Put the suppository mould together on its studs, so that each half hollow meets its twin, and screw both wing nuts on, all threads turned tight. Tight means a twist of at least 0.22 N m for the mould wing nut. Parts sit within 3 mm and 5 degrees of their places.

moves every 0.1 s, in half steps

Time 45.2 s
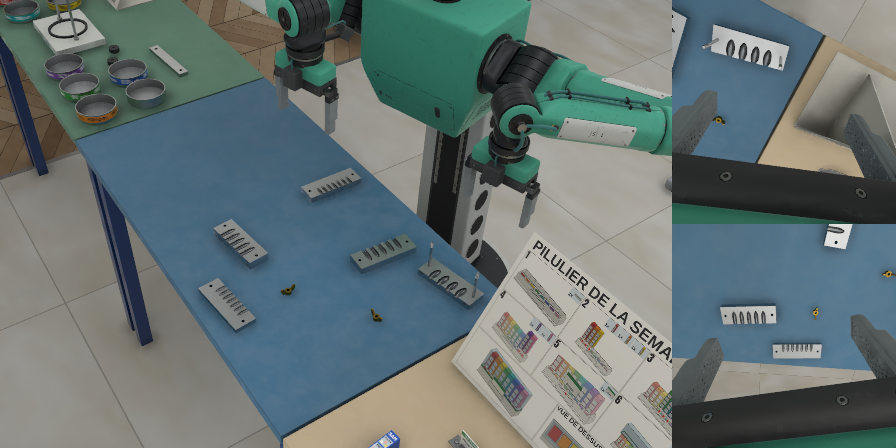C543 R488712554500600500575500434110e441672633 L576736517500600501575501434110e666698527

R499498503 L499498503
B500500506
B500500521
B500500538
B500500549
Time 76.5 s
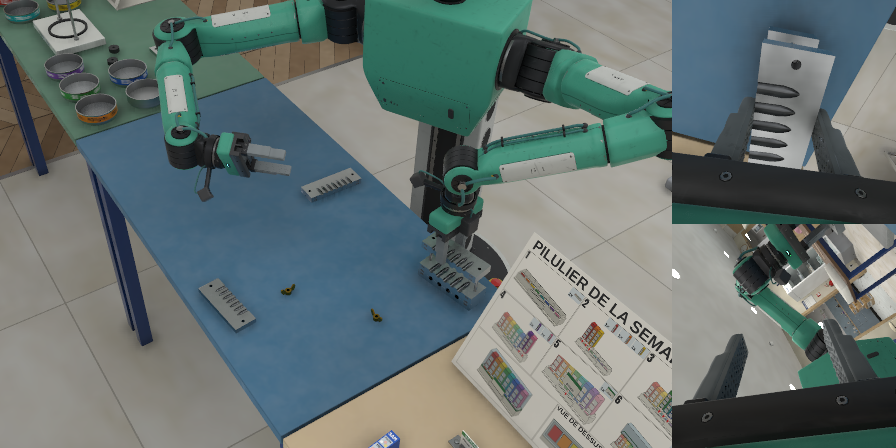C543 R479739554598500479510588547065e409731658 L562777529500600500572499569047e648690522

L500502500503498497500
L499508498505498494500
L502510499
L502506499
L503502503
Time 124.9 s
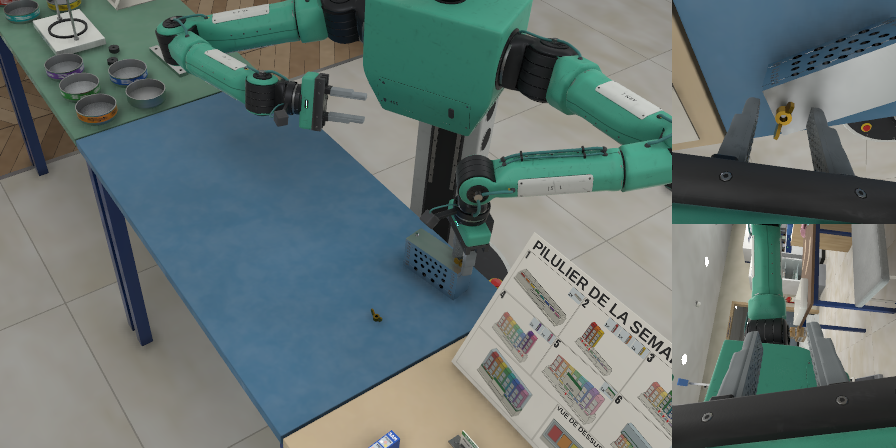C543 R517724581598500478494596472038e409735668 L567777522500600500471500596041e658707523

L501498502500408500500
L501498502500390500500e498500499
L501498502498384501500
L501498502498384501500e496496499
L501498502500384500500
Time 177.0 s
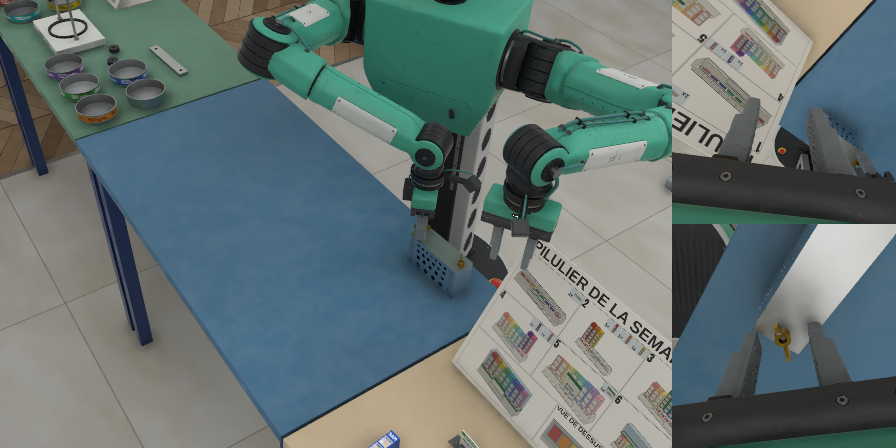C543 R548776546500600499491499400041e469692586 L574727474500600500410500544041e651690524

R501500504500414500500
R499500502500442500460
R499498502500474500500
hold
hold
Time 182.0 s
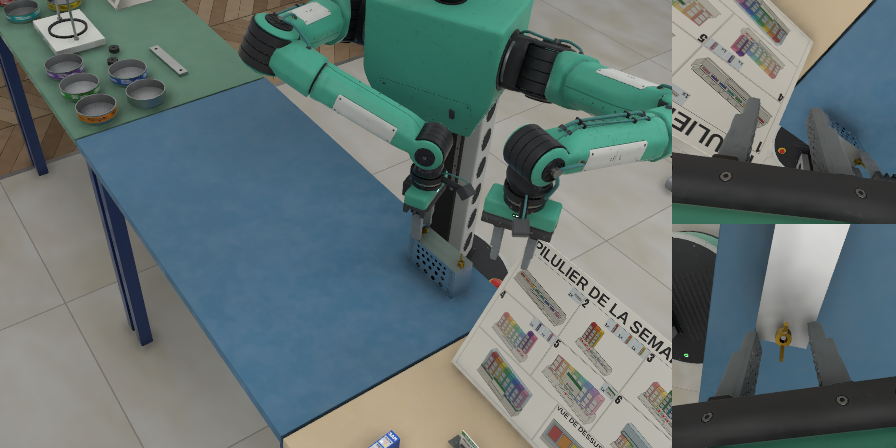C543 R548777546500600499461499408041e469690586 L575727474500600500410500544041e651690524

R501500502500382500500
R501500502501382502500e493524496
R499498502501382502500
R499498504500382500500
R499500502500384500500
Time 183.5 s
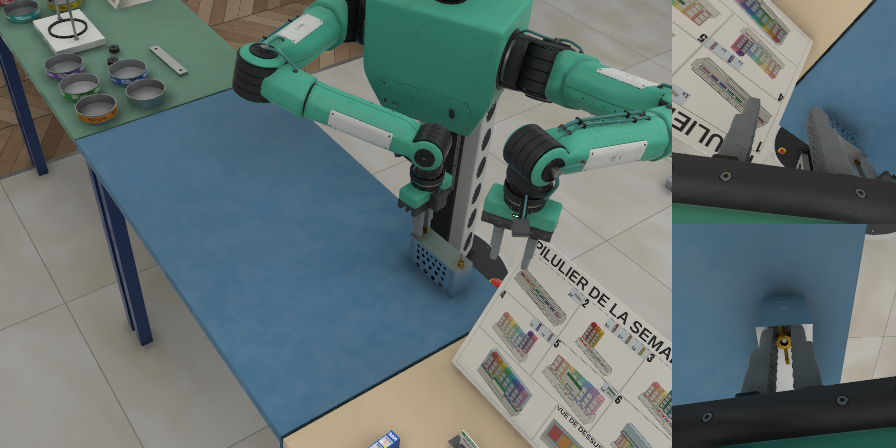C543 R548777546501600500573500568012e464705585 L575727474500600500410500544041e651690524

R499498502500506500500
R499498502500534500500e508492498
R499498502500566500500
R499498502500592500500
R498498501500608500500
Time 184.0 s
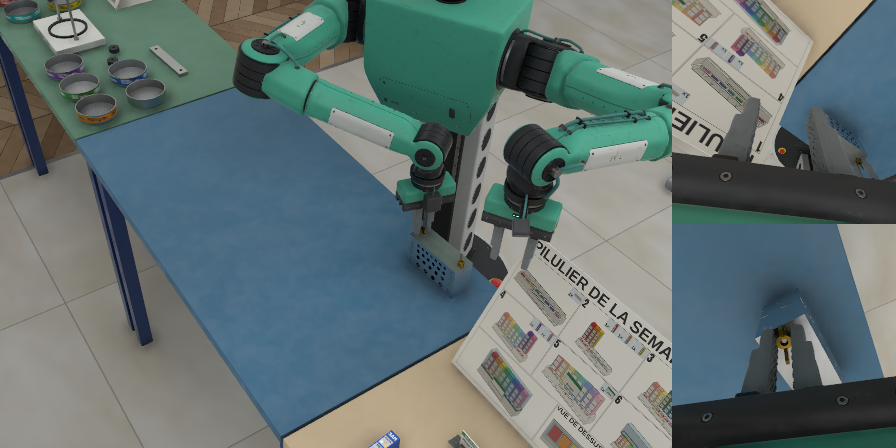C543 R548777547500600500598500521012e465703585 L575727474500600500410500544041e651690524

R498498501500616500500e508484500
R498498501500620500500
R499498502500620500500
R499498502500620500500e507478502
R499498502499618498500
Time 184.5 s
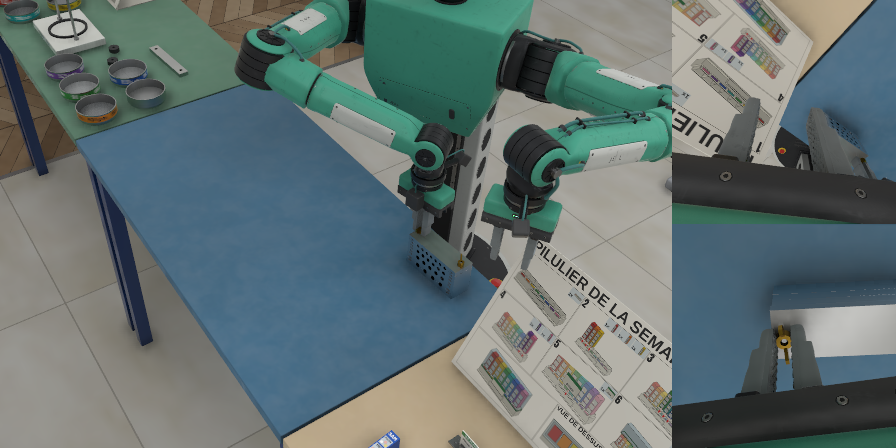C543 R548777546500600500562500421012e467698585 L575727474500600500410500544041e651690523

R499498502500618500500
R497498503500618500500
R497498505500618500500e511478501
R497498505500620500500
R497498505500620500500
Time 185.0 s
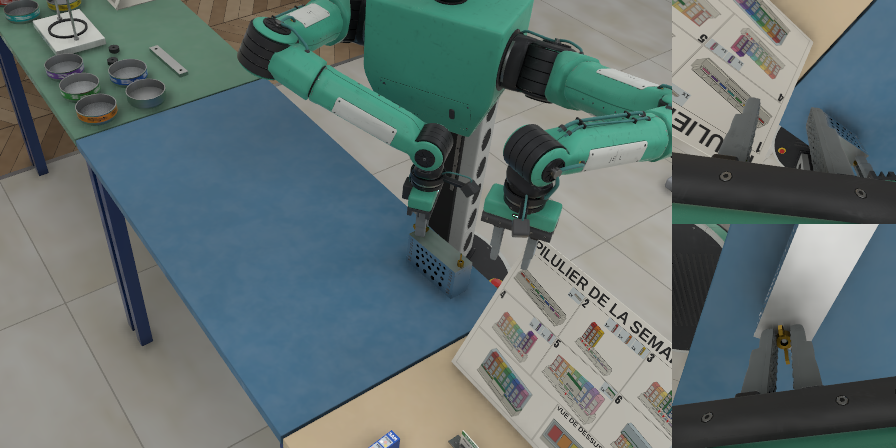C543 R548777546500600500457500410012e469692586 L575727474500600500410500544041e651690523

R497498505500618500500e514470504
R500498506500618500500
R500498506500620500500
R500498506500618500500
R500498506502618499500
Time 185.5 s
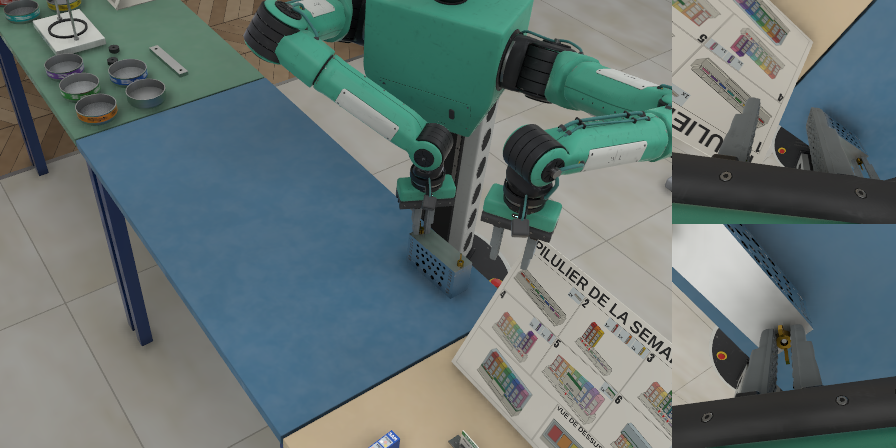C543 R548777546500600499400500499012e473684587 L574727474500600500410500544041e651690523

R500498506502618499500e526466505
R500498506500620500500
R502498506500620500500
R501498504502618499500
R501498504502616499500
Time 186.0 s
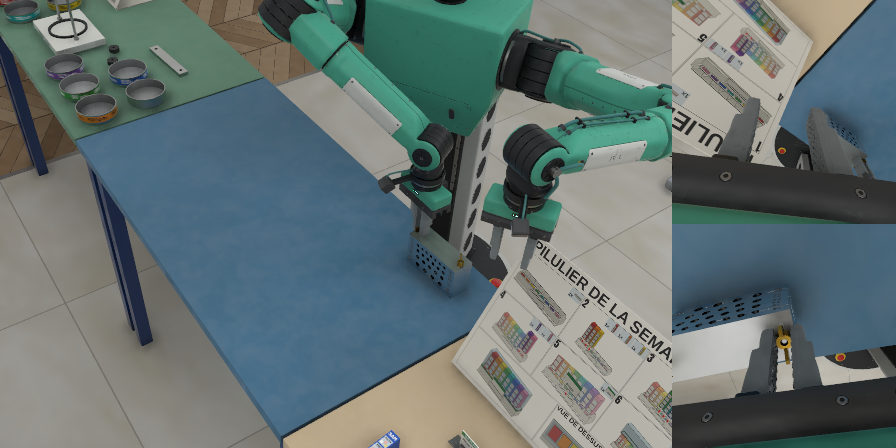C543 R548777546500600500455500589012e480673589 L574727474500600500410500544041e651690524

R501498504500618500500
R501498504500616500500
R501498502500600500500
R501498502500580500500
R501498502500546500500
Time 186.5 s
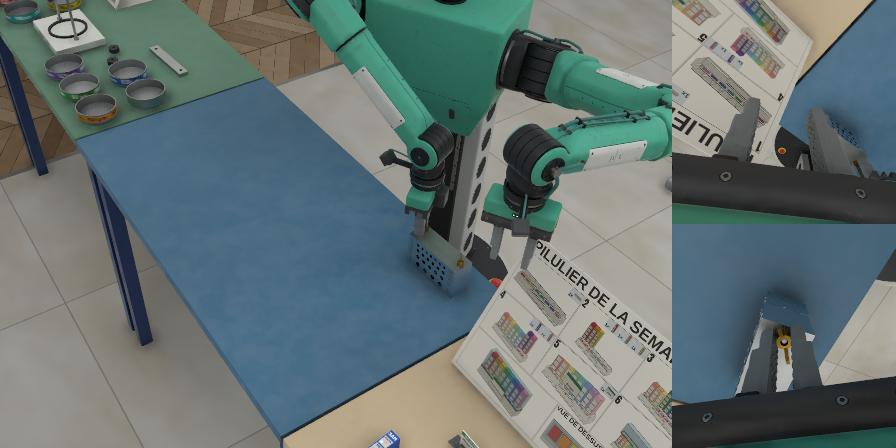C543 R548777547500600500543500590012e490664592 L575727474500600500410500544041e651690524

hold
hold
R500498500500500500529
hold
hold
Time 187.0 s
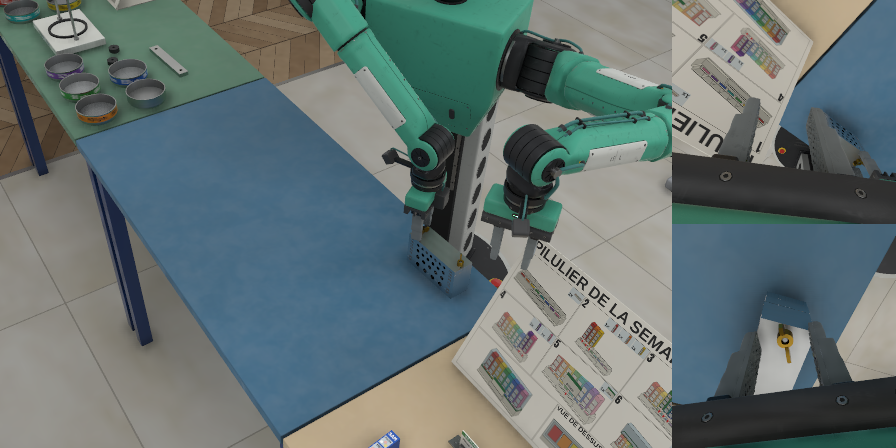C543 R548777546500600500546500589041e492663592 L575727474500600500410500544041e651690523

hold
R499498502498494499500
R499498504498466499500
R499498504500434500500
R499498502501408502500
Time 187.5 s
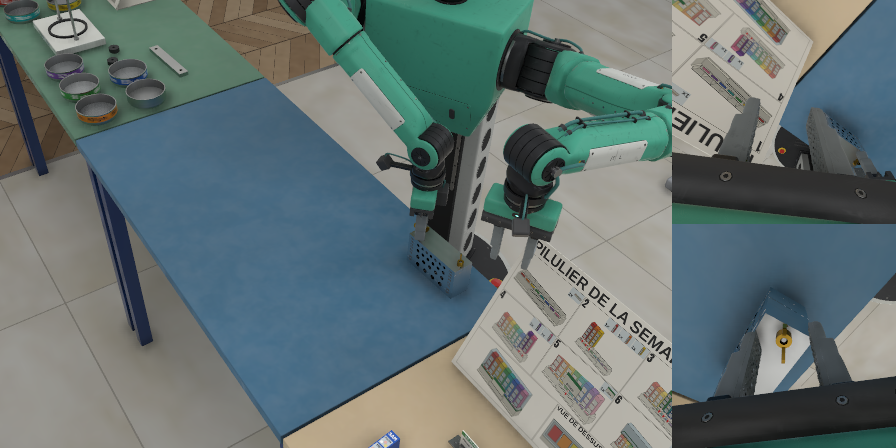C543 R548777546500600500513500599041e488665592 L575727474500600500410500544041e651690523

R498498501500390500500
R499500502500384500500
R499500502498382501500
R501498502498382501500
R501498504500382500500
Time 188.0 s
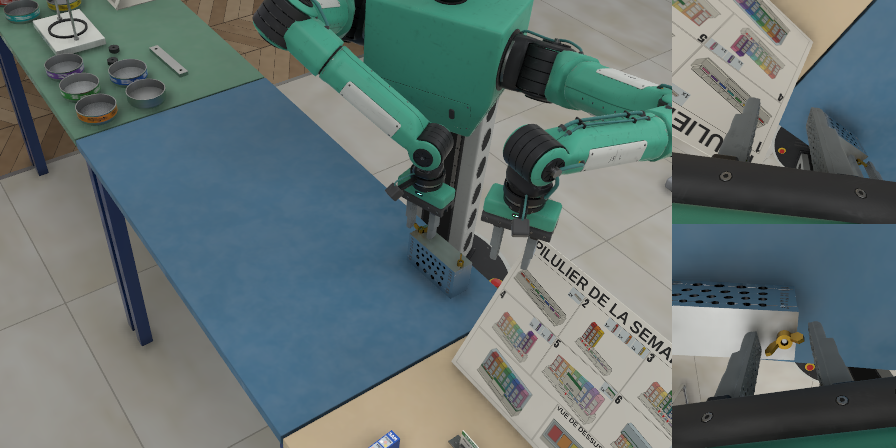C543 R548777546500600500417500556041e478677588 L575727474500600500410500544041e651690524

R499498504500382500500
R499498502498382501500e481532493
R499500502498382501500
R501498502500382500500
R499498502501384502500
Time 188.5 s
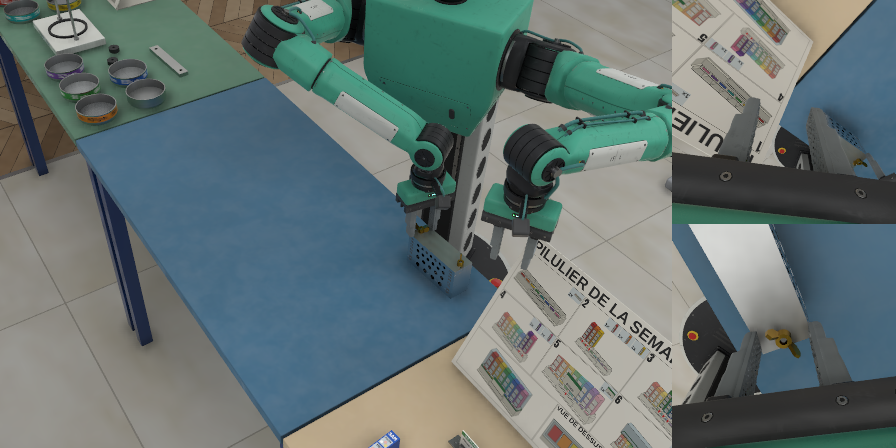C543 R548777546500600500413500450041e472686587 L575727474500600500410500544041e651690524

R499498502498382501500
R501500502500382500500
R499500502500382500500e492530494
R499498502500382500500
R499498502500382500500
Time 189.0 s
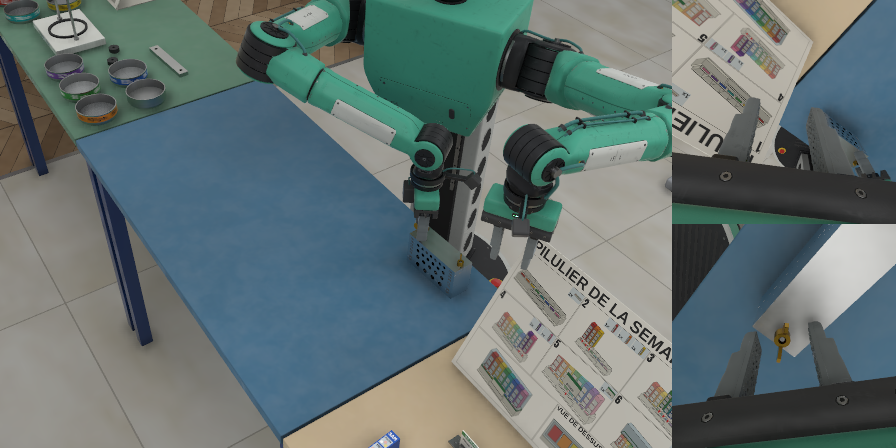C543 R548777546500600500507500400041e468694586 L575727474500600500410500544041e651690523

R499498502500382500500
R501500502498382501500e495520497
R501498504498382501500
R501498504500382500500
R499498502501382502500
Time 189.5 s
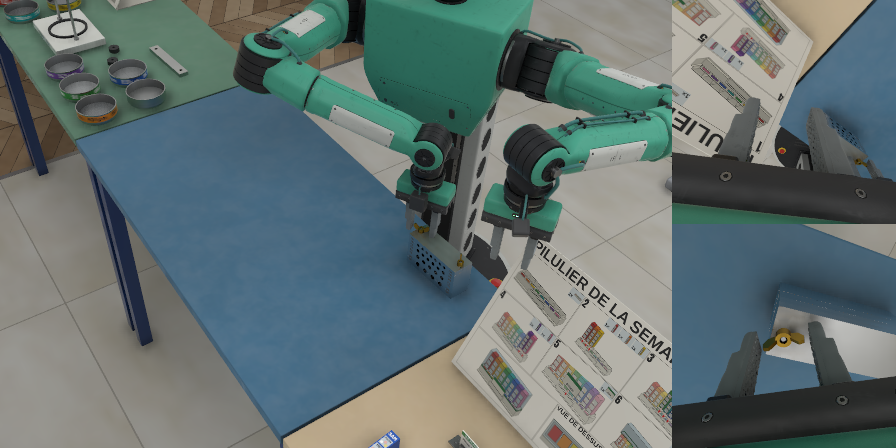C543 R548777546500600499593499462041e465700585 L575727474500600500410500544041e651690524

R499498502501382502500
R501498502500382500500e498514499
R499500502500386500500
R499498502498398501500
R499498502498418501460
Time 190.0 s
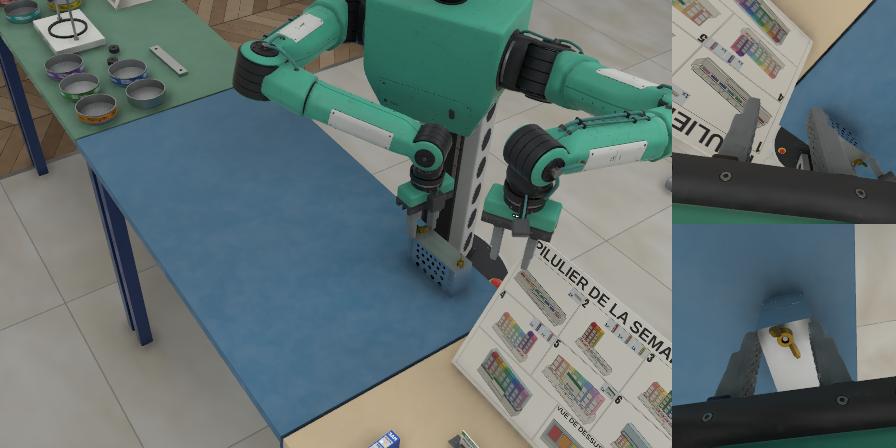C543 R548777546500600499580500560041e464704585 L575727474500600500410500544041e651690524

R499498502500454500500
hold
R499498502500498500500
hold
hold
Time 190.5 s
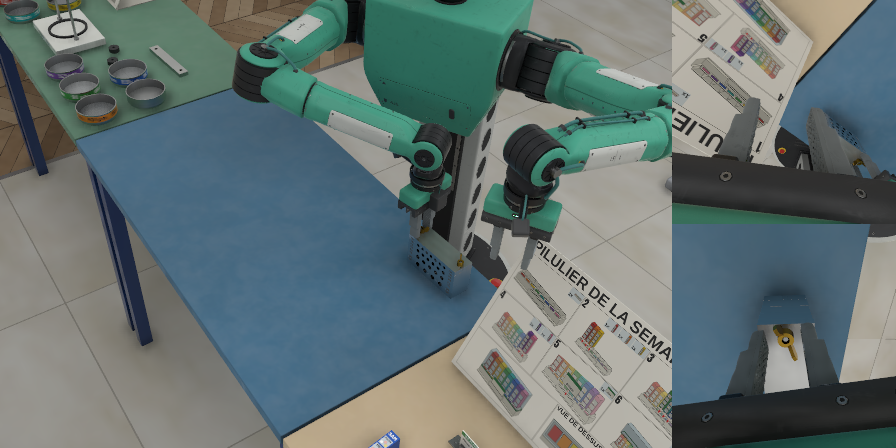C543 R548777546500600500571500570018e464705585 L575727474500600500410500544041e651690524

hold
hold
R501498502500506500500
R501498502500532500500
R501498502500562500500
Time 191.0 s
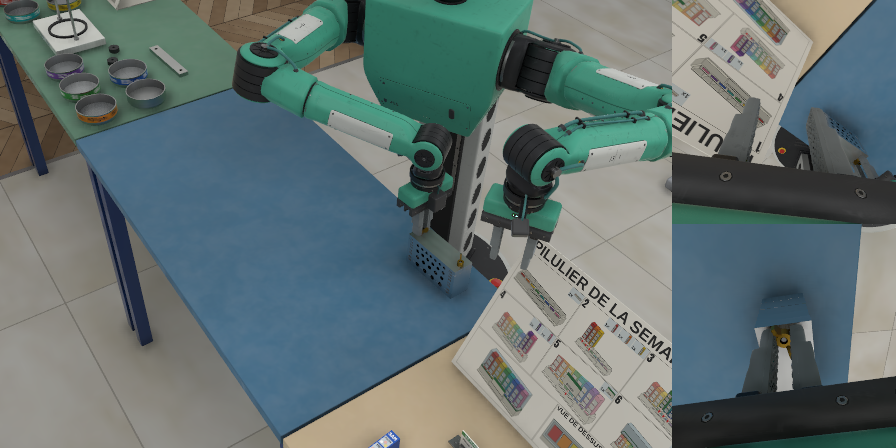C543 R548777546500600500582500557012e464705585 L574727474500600500410500544041e651690524

R501498502500588500500
R501498502500604500500e506482500
R501498502500612500500
R501498502500614500500
R501498502499612498500
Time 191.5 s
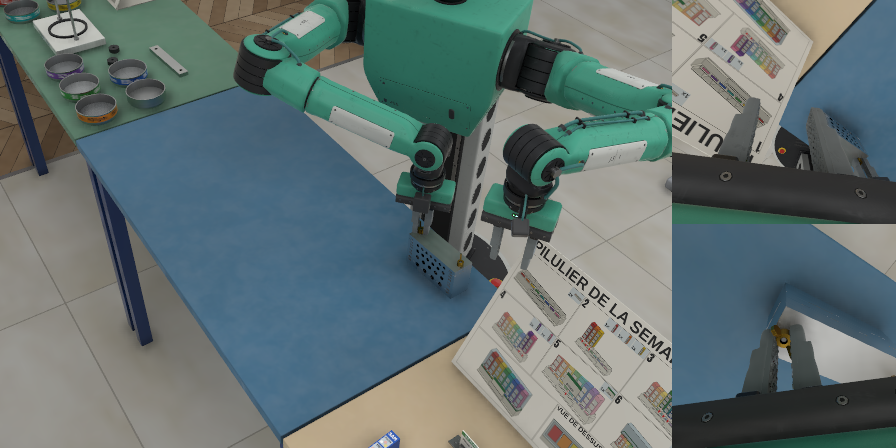C543 R548777546500600500592500462012e466701585 L575727474500600500410500544041e651690524

R501498502498612499500
R501498502498612501500e508484500
R501498502500614500500
R501498502499614498500e507480502
R501498502499612498500
